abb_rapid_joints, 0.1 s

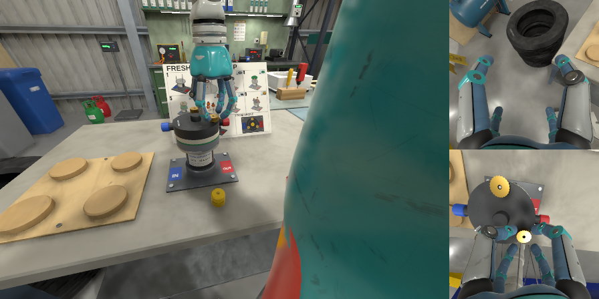R joints -57 137 42 126 -78 51 47, 321 -343 198, 0 -1 -100, -99 -11 0, 36, tips 0 -24 123, 25 0 123, 0 25 123, -25 0 123. L joints 79 87 -82 140 -136 68 25, 450 313 284, 71 5 -71, 37 -88 30, 122, tips 0 68 123, 68 0 123, 0 -67 124, -68 0 123. Torso joints 533. Base. Head -58 35. Camera 122 -75 324, 43 -70 -57, -85 -53 0
T_ROB_R: MoveAbsJ [-57.3,136.9,41.7,126.5,-77.8,51.5,47.3], vmax, fine, tool0;
T_ROB_R: g_MoveTo 35.6;
T_ROB_R: Set_thumb [0.0,-24.3,122.8];
T_ROB_R: Set_index [24.6,0.0,122.8];
T_ROB_R: Set_middle [0.0,24.7,122.8];
T_ROB_R: Set_ring [-24.6,0.0,123.3];
T_ROB_L: MoveAbsJ [79.2,86.8,-82.1,140.5,-135.7,68.4,25.1], vmax, fine, tool0;
T_ROB_L: g_MoveTo 122.4;
T_ROB_L: Set_thumb [0.0,68.4,123.4];
T_ROB_L: Set_index [67.9,0.0,123.5];
T_ROB_L: Set_middle [0.0,-67.4,123.7];
T_ROB_L: Set_ring [-68.1,0.0,123.3];
Set_torso [533.2];
Set_base [0.0,0.0,0.0];
Set_head [-58.0,34.9];

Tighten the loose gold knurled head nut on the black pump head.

T_ROB_R: MoveAbsJ [-55.8,137.1,40.3,126.8,-77.4,50.9,20.6], vmax, fine, tool0;
T_ROB_R: g_MoveTo 35.7;
T_ROB_R: Set_thumb [0.0,-24.4,122.7];
T_ROB_R: Set_index [24.0,0.0,122.7];
T_ROB_R: Set_middle [0.0,24.8,122.7];
T_ROB_R: Set_ring [-24.5,0.0,123.4];
T_ROB_L: MoveAbsJ [79.4,87.0,-82.0,140.5,-135.4,68.4,25.0], vmax, fine, tool0;
T_ROB_L: g_MoveTo 122.8;
T_ROB_L: Set_thumb [0.0,68.4,123.8];
T_ROB_L: Set_index [68.1,0.0,123.4];
T_ROB_L: Set_middle [0.0,-66.8,123.5];
T_ROB_L: Set_ring [-67.4,0.0,123.7];
Set_torso [531.5];
Set_base [0.0,-0.1,0.0];
Set_head [-57.9,34.9];
